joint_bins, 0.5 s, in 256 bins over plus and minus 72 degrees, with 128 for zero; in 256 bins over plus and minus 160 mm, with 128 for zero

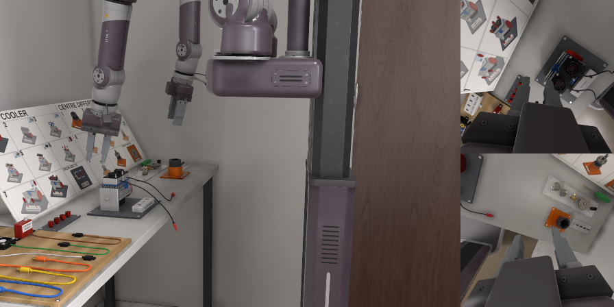R joints 23 8 57 113 4 -14 -58, 322 -305 985, 24 -12 -96, 48 -85 22, 52. L joints -26 55 17 94 3 -2 -50, 465 -7 912, 24 -11 -97, -94 -30 -19, 27. Torso joints 855. Base. Camera -41 1166 1159, 12 -97 -19, -99 -12 1

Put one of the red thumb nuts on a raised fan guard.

128 128 128 128 128 128 128 141 143 151 118 106 129 149 115 74 128 128 128 128
